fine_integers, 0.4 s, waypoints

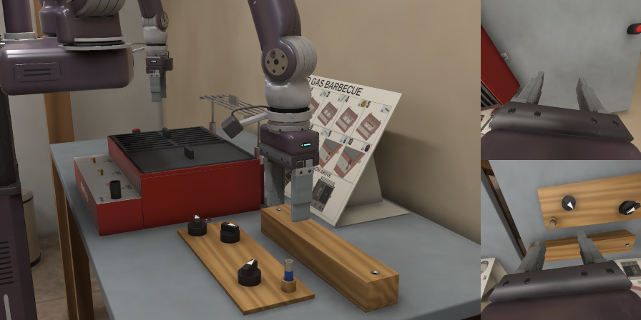R 281 -527 141, 0 1 -100, -6 100 1, 64. L 328 399 179, -1 -1 -100, 46 89 -1, 64. Base. Camera -99 -1240 439, 38 89 -27, 92 -39 -2
28086,-52713,14090,-917,31366,151,6367,32845,39896,17902,-7362,-30494,125,6431,0,0,0

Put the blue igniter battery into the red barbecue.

27622,-54806,10695,27,31422,-7,6367,32856,39866,17908,-7361,-30494,135,6431,1,-5,-2
